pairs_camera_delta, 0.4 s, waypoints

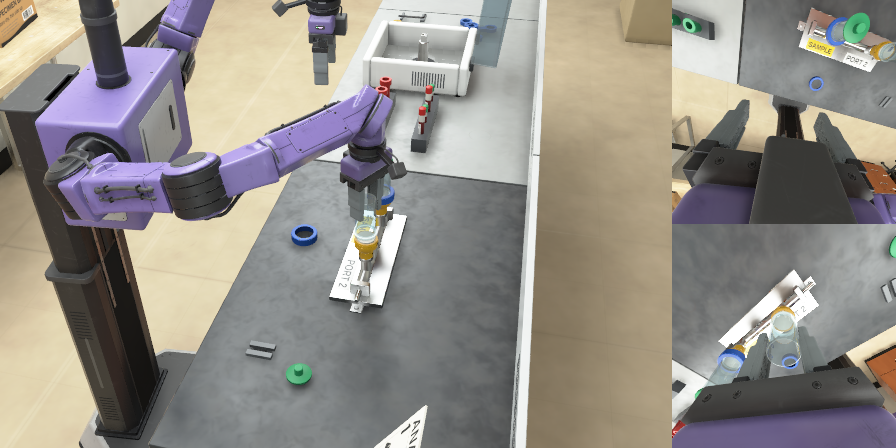R 57 -32 1380, 1 79 61, -69 45 -57, 40. L -23 -327 1500, 2 79 62, -14 61 -78, 94. Base. Camera 1016, -2 -79 -62

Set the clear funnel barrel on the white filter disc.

R: position x=+2 y=+3 z=+2 rotation rx=-0.1 ry=+0.0 rz=+0.0 grip=-5 | L: position x=+0 y=+0 z=+0 | base forward=+0 left=+0 turn_left=+0.0
